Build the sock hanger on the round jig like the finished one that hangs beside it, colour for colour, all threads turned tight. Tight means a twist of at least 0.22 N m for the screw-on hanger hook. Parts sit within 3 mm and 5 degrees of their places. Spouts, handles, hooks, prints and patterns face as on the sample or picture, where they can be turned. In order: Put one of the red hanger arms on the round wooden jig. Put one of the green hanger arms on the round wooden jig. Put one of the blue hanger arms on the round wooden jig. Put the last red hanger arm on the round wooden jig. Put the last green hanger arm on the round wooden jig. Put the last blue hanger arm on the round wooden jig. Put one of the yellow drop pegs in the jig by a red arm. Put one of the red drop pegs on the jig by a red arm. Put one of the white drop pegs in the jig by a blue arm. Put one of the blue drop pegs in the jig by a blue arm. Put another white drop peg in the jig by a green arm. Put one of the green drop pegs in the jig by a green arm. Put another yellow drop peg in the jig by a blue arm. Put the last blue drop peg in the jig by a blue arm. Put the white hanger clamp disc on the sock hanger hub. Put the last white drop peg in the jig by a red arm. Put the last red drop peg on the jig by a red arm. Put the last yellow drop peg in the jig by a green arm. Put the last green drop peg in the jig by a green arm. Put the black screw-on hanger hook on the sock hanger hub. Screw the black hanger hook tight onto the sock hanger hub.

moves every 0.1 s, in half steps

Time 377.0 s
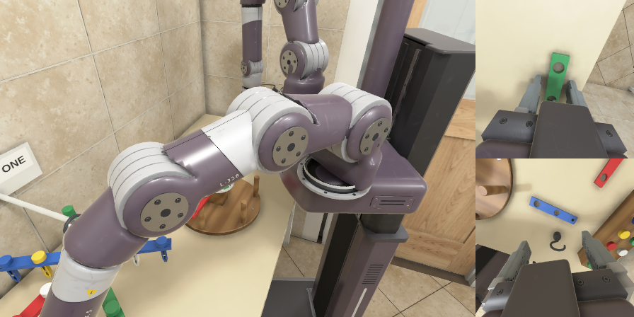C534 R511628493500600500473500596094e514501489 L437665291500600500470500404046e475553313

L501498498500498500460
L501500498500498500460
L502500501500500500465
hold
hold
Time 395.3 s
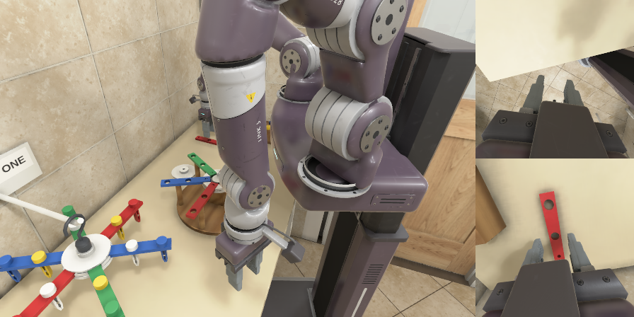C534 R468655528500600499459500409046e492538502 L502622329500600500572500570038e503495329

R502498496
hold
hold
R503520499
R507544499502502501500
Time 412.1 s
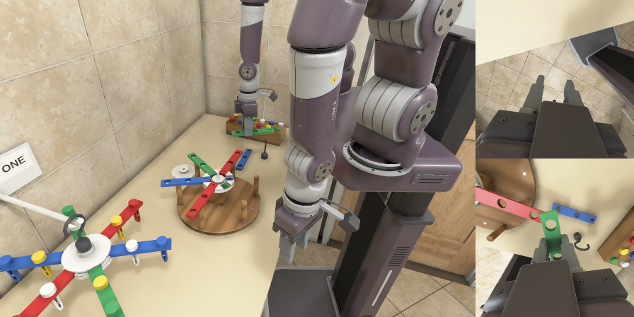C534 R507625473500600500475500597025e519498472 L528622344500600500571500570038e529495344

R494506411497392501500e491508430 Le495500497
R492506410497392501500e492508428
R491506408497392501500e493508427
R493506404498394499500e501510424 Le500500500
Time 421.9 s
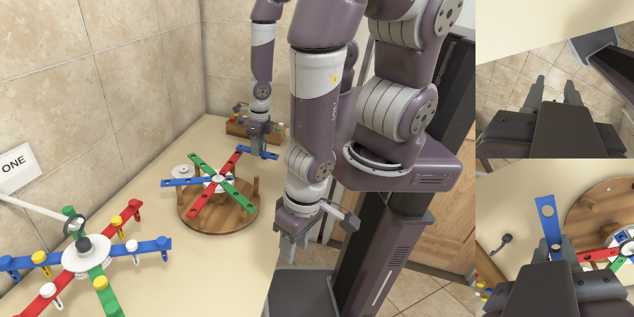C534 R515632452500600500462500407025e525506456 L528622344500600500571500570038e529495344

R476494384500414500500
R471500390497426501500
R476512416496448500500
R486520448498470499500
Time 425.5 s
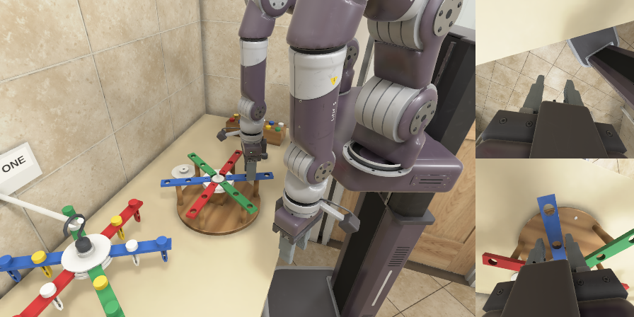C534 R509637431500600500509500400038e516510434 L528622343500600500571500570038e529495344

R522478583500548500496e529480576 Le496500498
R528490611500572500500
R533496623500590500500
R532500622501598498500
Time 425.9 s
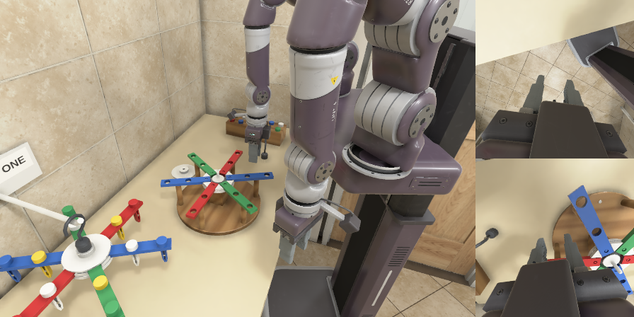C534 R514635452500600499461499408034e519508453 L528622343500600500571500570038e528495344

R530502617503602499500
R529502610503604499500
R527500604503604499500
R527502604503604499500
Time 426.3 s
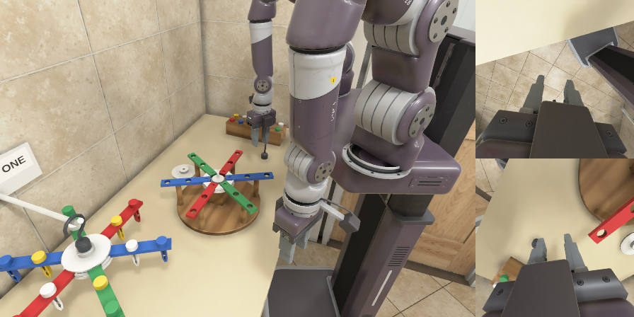C534 R520635476500600499409499459034e522508476 L528622344500600500571500570038e528495343

R527502604503604499500
R526502606503606499500
R525502608503604499500
R527502613503604499500
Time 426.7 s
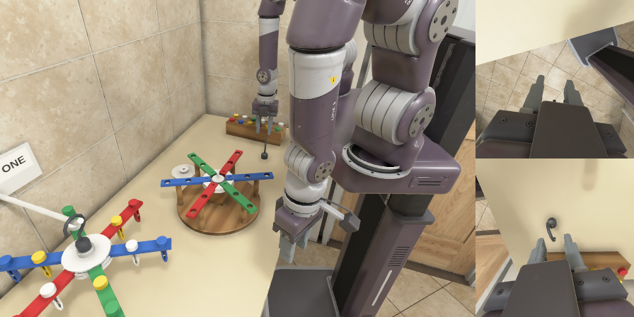C534 R526635499500600500406500534034e531509494 L528622344500600500571500570038e528495343

R530502617502602501500
R533508619502594501500
R533512614501582498500
R527520588501558498500
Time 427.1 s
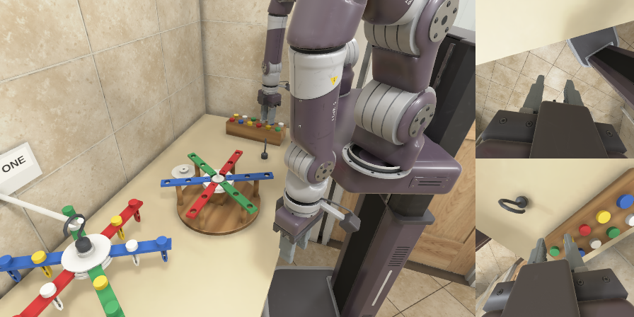C534 R532636524500600499448500586034e539511512 L528622344500600500571500570038e528495343

R518524557503536499500
R509514527503518499500
R503504506
hold
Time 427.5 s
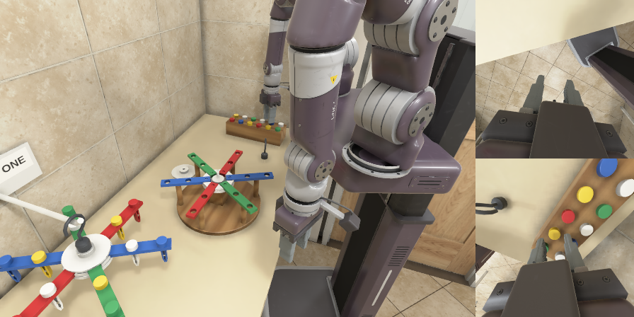C534 R534640532500600500464500593034e541514517 L528622344500600500571500570038e528495344

hold
hold
hold
R501496498
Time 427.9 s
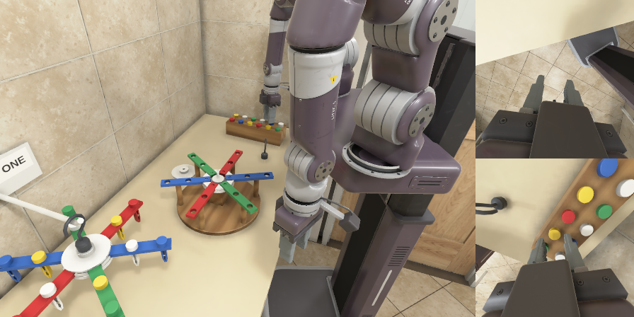C534 R534640532500600500464500593034e541515517 L528622344500600500571500570038e528495344

R499496497
hold
hold
hold
R503520499
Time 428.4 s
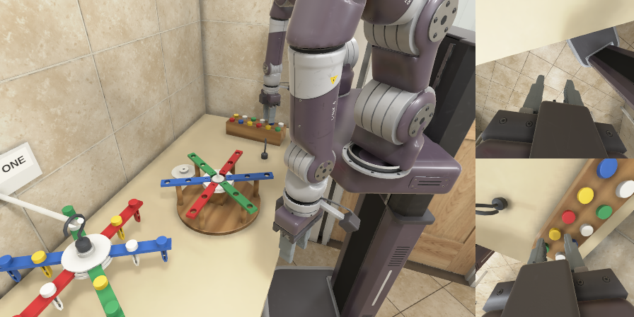C534 R534640532500600500463500593034e541514517 L528622344500600500571500570038e528495344

R503540499
R501544498
R500534500
R500518500
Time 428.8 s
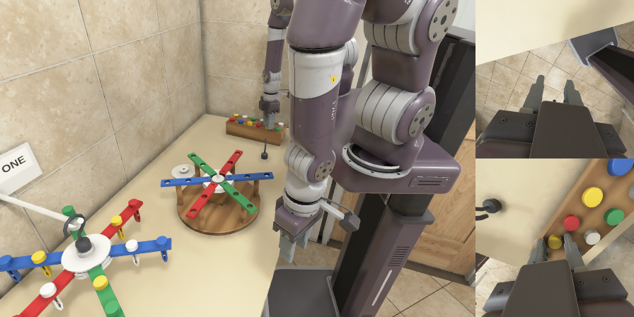C534 R534647532500600500463500593034e539522520 L528622344500600500571500570038e528495344

hold
hold
hold
R501500498500500500466
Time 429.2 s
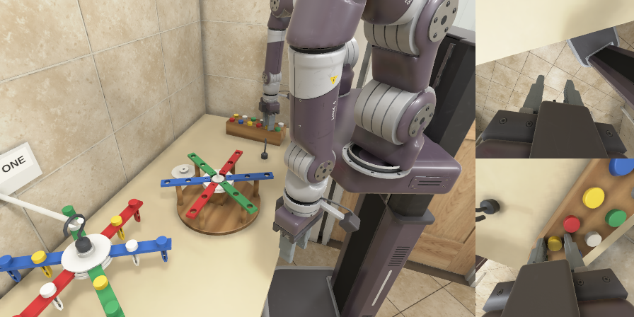C534 R534649532500600500463500593034e539523520 L528622344500600500571500570038e528495344

hold
hold
hold
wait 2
R503476499
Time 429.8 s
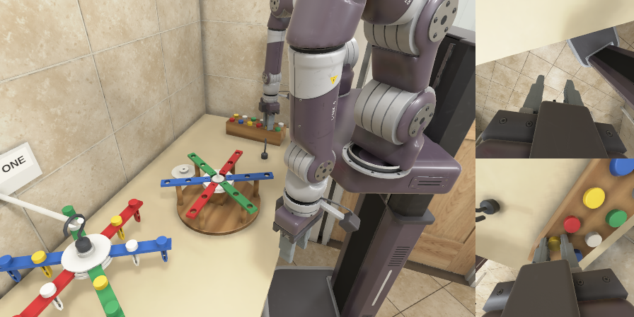C534 R534649532500600500463500593023e539523521 L528622344500600500571500570038e528495344

R503448499
R501418498
R499400493500502500500
R490408472500512500500
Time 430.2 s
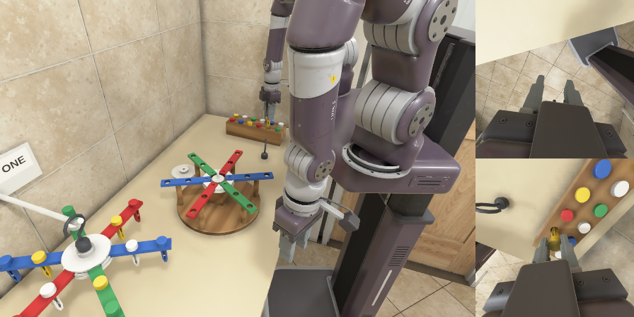C534 R533633532500600501464499593023e542509514 L528622344500600500571500570038e528495344

R476430447500524500500
R460452416498538499500
R450468396498550499500
R445480384497558501500
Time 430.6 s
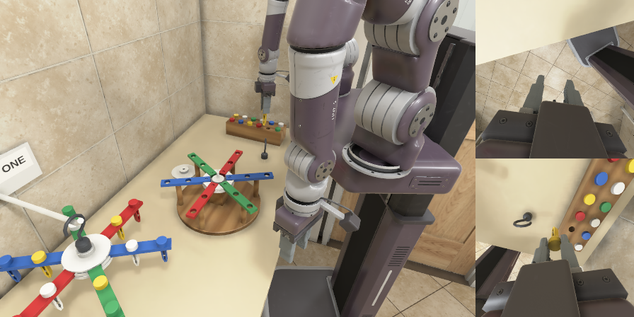C534 R526622516501600501489499599023e538498500 L528622344500600500571500570038e528495344

R444486381499564502500
R444490381497570501500
R446490382497572501500
R444490381497574501500
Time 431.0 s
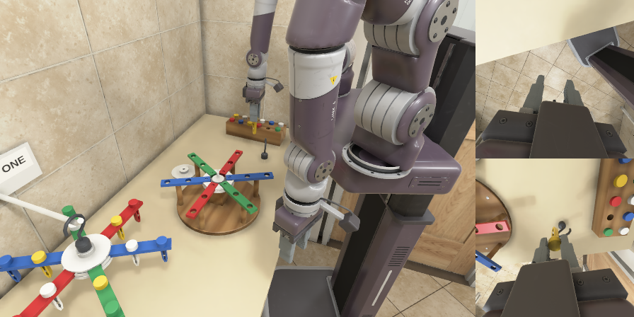C534 R515620494501600501532499595023e529495482 L528622344500600500571500570038e528495344

R444490381499572502500
R444490381499570502500
R444490381497566501500
R445492384497558501500
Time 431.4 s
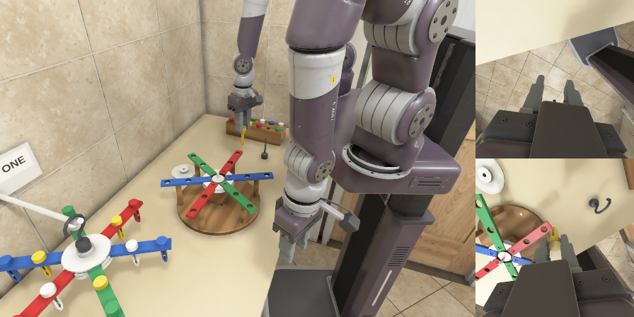C534 R501617467501600502578498562023e524494464 L528622344500600500571500570038e528495344

R450496391496548503500
R463506418496534503500
R477516448497520501500
R490514475
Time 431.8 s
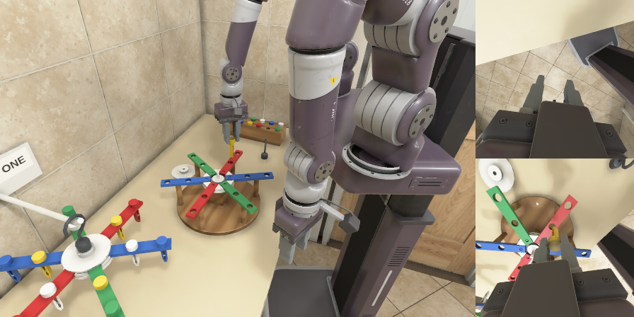C534 R493619449501600501592499540023e520497453 L528622343500600500571500570038e528495344

R497506492
hold
hold
hold
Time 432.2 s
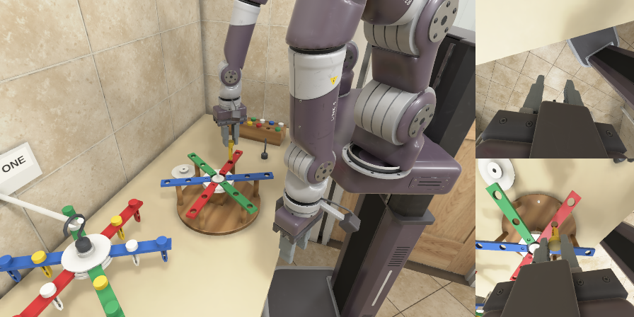C534 R493619448500600500592500539023e520498452 L528622344500600500571500570038e528495344

R502498501500502500500
R501502503
R502508505
R502522505
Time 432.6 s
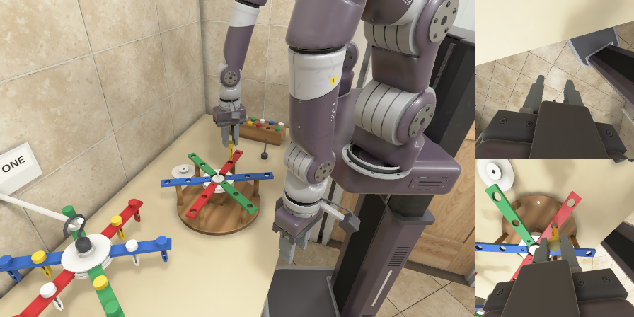C534 R492621448500600500592500538023e519499453 L528622344500600500571500570038e528495344

R502536505
R501554503
R502570501
R502566501
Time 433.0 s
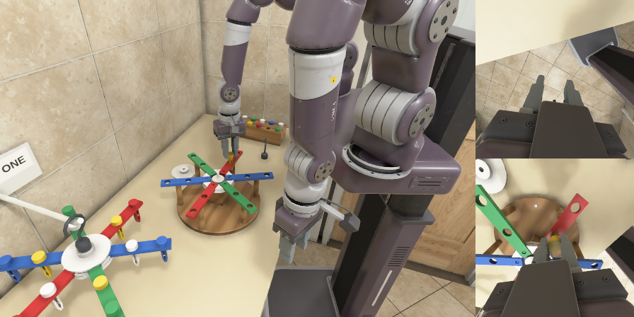C534 R492634449501600501592499538023e512508452 L528622344500600500571500570038e528495344

R502542501
R504520502
hold
R502500501
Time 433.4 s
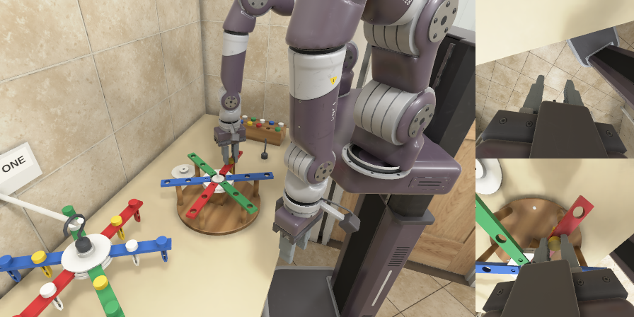C534 R493638449500600500592500538023e509513451 L528622344500600500571500570038e528495344

hold
hold
hold
hold
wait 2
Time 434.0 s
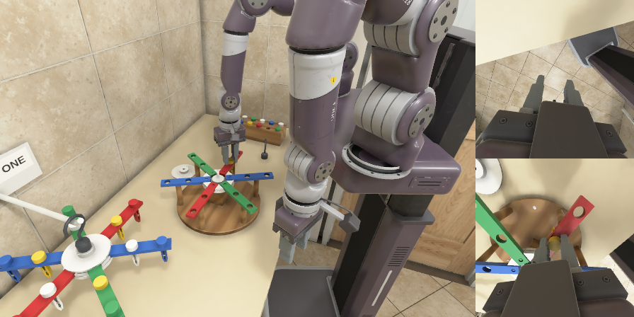C534 R492638449500600500592500538023e509513451 L528622344500600500571500570038e528495344

R504498502500500500511
hold
hold
hold
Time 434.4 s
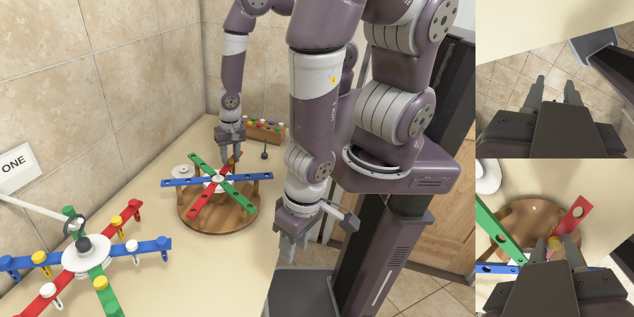C534 R493638449500600500592499538034e509513451 L528622344500600500571500570038e528495344

hold
hold
R501482503
R504466509499500502500
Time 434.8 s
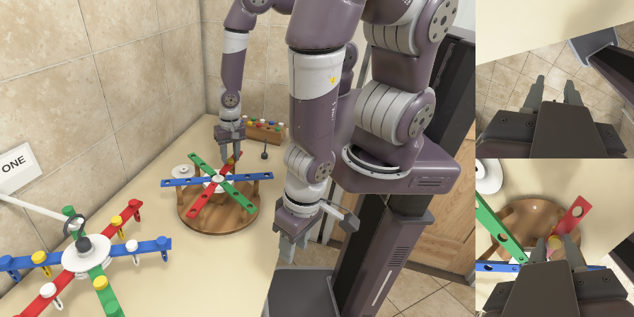C534 R492636449500600500592500538034e510512451 L528622344500600500571500570038e528495344

R515468537
R526480567
R535496594
R540506611
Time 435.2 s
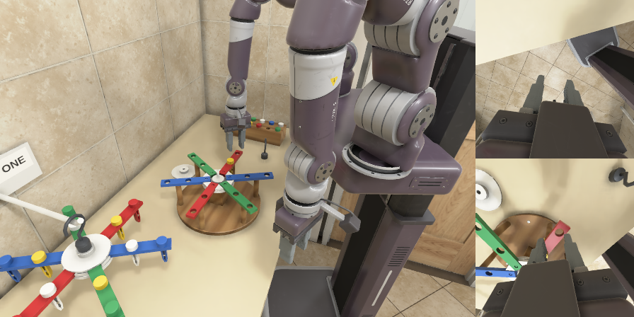C534 R497632461499600500592501538034e513507462 L528622343500600500571500570038e528495344

R543510617
R545510618500502500500e527510595 Le498500499
R543510617e542514594 Le496500498
R543508617e545514591
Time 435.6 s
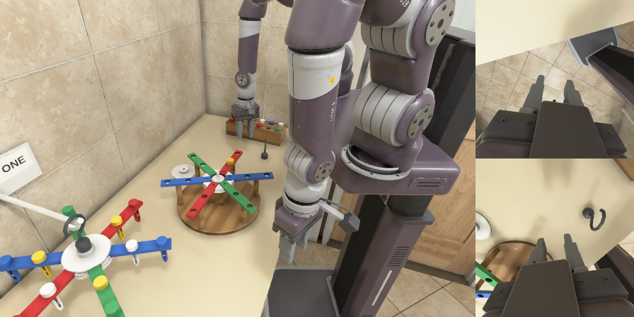C534 R507635489500600500593500538034e517509482 L528622344500600500571500570038e528495343

R543508617e542514589 Le497500501
R545510618
R545512618
R545512618501502498500
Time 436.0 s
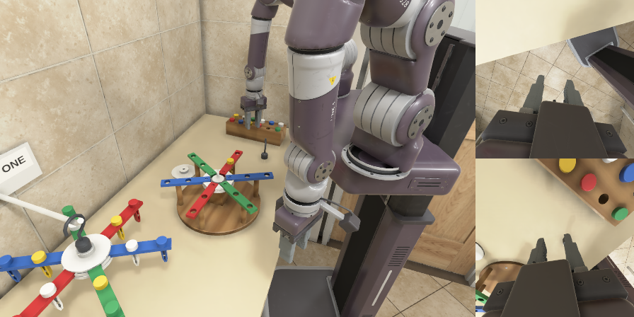C534 R515638514499600499593501537034e527512500 L528622344500600500571500570038e528495343

R542510614
R542510607
R533508585
R523504557
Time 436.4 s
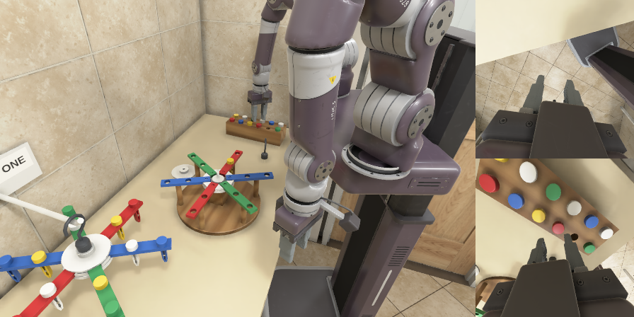C534 R523639534500600499593501537034e535516514 L528622344500600500571500570038e528495343

R510502528
R504500509
hold
hold
